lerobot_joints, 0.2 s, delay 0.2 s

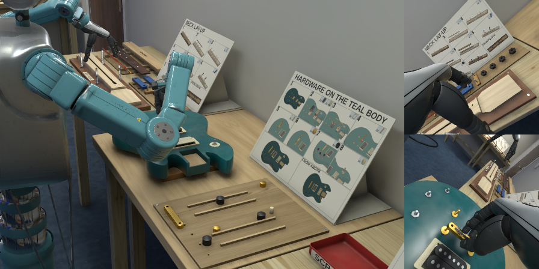R joints 57 32 -40 108 78 -87 -28, 455 -102 956, 1 -1 -100, 11 99 0, 8, tips 15 34 125, 24 56 126, 6 57 125. L joints 52 77 -25 137 68 -87 51, 420 318 1048, 0 0 -100, -100 0 0, 96, tips 15 12 123, 21 -106 124, 4 -106 125. Torso joints 286. Base. Camera -293 -1509 1612, 49 77 -41, 85 -53 1
{"right_j1.pos": 56.7, "right_j2.pos": 32.4, "right_j3.pos": -40.1, "right_j4.pos": 107.7, "right_j5.pos": 78.4, "right_j6.pos": -87.4, "right_j7.pos": -27.6, "right_grip.pos": 8, "right_thumb_x.pos": 14.9, "right_thumb_y.pos": 33.8, "right_thumb_z.pos": 124.7, "right_index_x.pos": 23.6, "right_index_y.pos": 56.4, "right_index_z.pos": 125.7, "right_middle_x.pos": 6.5, "right_middle_y.pos": 56.7, "right_middle_z.pos": 125.4, "left_j1.pos": 51.6, "left_j2.pos": 77.4, "left_j3.pos": -25.1, "left_j4.pos": 136.8, "left_j5.pos": 67.8, "left_j6.pos": -86.7, "left_j7.pos": 50.9, "left_grip.pos": 100, "left_thumb_x.pos": 15.2, "left_thumb_y.pos": 12.0, "left_thumb_z.pos": 123.1, "left_index_x.pos": 21.2, "left_index_y.pos": -105.7, "left_index_z.pos": 124.2, "left_middle_x.pos": 4.1, "left_middle_y.pos": -106.2, "left_middle_z.pos": 125.3, "t1.pos": 286.3, "forward.pos": 0.0, "left.pos": 0.0, "turn_left.pos": 0.0}

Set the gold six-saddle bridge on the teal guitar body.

{"right_j1.pos": 56.1, "right_j2.pos": 32.4, "right_j3.pos": -40.0, "right_j4.pos": 107.5, "right_j5.pos": 78.5, "right_j6.pos": -86.9, "right_j7.pos": -28.3, "right_grip.pos": 0, "right_thumb_x.pos": 16.9, "right_thumb_y.pos": 51.0, "right_thumb_z.pos": 119.2, "right_index_x.pos": 21.8, "right_index_y.pos": 47.3, "right_index_z.pos": 122.5, "right_middle_x.pos": 5.4, "right_middle_y.pos": 49.2, "right_middle_z.pos": 122.4, "left_j1.pos": 51.6, "left_j2.pos": 77.4, "left_j3.pos": -25.1, "left_j4.pos": 136.8, "left_j5.pos": 67.8, "left_j6.pos": -86.7, "left_j7.pos": 50.9, "left_grip.pos": 100, "left_thumb_x.pos": 15.2, "left_thumb_y.pos": 12.0, "left_thumb_z.pos": 123.1, "left_index_x.pos": 21.2, "left_index_y.pos": -105.7, "left_index_z.pos": 124.2, "left_middle_x.pos": 4.1, "left_middle_y.pos": -106.2, "left_middle_z.pos": 125.3, "t1.pos": 286.3, "forward.pos": 0.0, "left.pos": 0.0, "turn_left.pos": 0.0}
